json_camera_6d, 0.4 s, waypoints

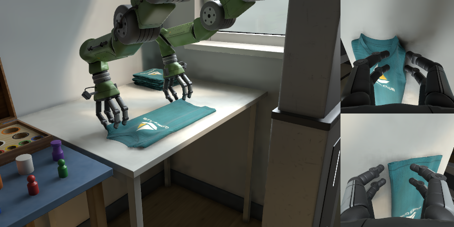R 41 -71 1343, 26 95 15, 72 -9 -69, 56, tips 19 -36 147, 18 36 146, -18 36 146, -18 -36 146. L -192 36 1087, 26 95 15, -72 9 69, 35, tips 19 26 146, 18 -25 146, -18 -25 146, -18 25 146. Base. Camera 455, -3 -93 -36
{"right": {"position": [0.041, -0.071, 1.343], "rotation": [0.641, -0.286, 0.713, 0.723, -0.086, -0.685], "gripper": 0.056, "thumb": [0.019, -0.036, 0.147], "index": [0.018, 0.036, 0.146], "middle": [-0.018, 0.036, 0.146], "ring": [-0.018, -0.036, 0.146]}, "left": {"position": [-0.192, 0.036, 1.087], "rotation": [-0.642, 0.284, -0.712, -0.722, 0.087, 0.686], "gripper": 0.035, "thumb": [0.019, 0.026, 0.146], "index": [0.018, -0.025, 0.146], "middle": [-0.018, -0.025, 0.146], "ring": [-0.018, 0.025, 0.146]}, "base": [0.000, 0.000, 0.000]}

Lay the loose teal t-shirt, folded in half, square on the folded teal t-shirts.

{"right": {"position": [0.035, -0.097, 1.338], "rotation": [0.651, -0.283, 0.705, 0.715, -0.083, -0.694], "gripper": 0.056, "thumb": [0.019, -0.036, 0.147], "index": [0.018, 0.036, 0.147], "middle": [-0.018, 0.037, 0.146], "ring": [-0.018, -0.037, 0.147]}, "left": {"position": [-0.199, 0.011, 1.084], "rotation": [-0.645, 0.286, -0.708, -0.720, 0.084, 0.689], "gripper": 0.038, "thumb": [0.019, 0.029, 0.146], "index": [0.018, -0.028, 0.147], "middle": [-0.018, -0.029, 0.146], "ring": [-0.018, 0.028, 0.147]}, "base": [0.000, 0.000, 0.000]}
